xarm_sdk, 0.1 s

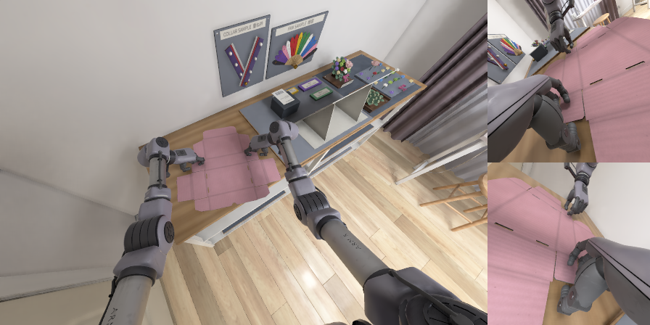R 624 -217 780, 4 8 -100, 40 91 9, 24, tips 15 20 108, 23 73 109, 5 44 74, -11 40 66, -27 38 60. L 655 89 780, 2 -10 -99, -21 97 -10, 24, tips 15 -19 108, 23 -73 110, 5 -44 74, -11 -40 66, -27 -37 60. Base. Camera 223 -21 1490, 46 -15 -87, -32 -95 0
right.set_servo_cartesian([624.5, -217.3, 779.5, 174.7, 0.3, 156.3])
right.set_gripper_position(210)
right.move_thumb(15.0, 19.6, 107.9)
right.move_index(23.3, 73.0, 109.4)
right.move_middle(5.0, 43.5, 74.0)
right.move_ring(-11.3, 40.1, 66.4)
right.move_little(-27.0, 37.6, 60.0)
left.set_servo_cartesian([655.2, 89.1, 779.9, -174.1, -0.2, -167.7])
left.set_gripper_position(213)
left.move_thumb(15.5, -19.3, 108.0)
left.move_index(23.3, -73.2, 109.7)
left.move_middle(5.0, -43.5, 74.3)
left.move_ring(-11.3, -40.1, 66.1)
left.move_little(-27.0, -37.5, 59.6)
base.move(0.0, 0.0, 0.0)

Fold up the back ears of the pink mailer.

right.set_servo_cartesian([625.5, -203.1, 777.5, 174.2, -0.2, 156.3])
right.set_gripper_position(204)
right.move_thumb(14.6, 20.3, 108.6)
right.move_index(23.2, 73.1, 109.3)
right.move_middle(5.0, 43.5, 73.9)
right.move_ring(-11.3, 40.1, 67.0)
right.move_little(-27.0, 37.4, 60.3)
left.set_servo_cartesian([653.3, 76.9, 777.9, -173.8, -0.3, -167.6])
left.set_gripper_position(209)
left.move_thumb(14.9, -19.7, 108.8)
left.move_index(23.4, -73.3, 110.1)
left.move_middle(5.0, -43.7, 74.9)
left.move_ring(-11.3, -39.3, 66.1)
left.move_little(-27.0, -37.5, 59.5)
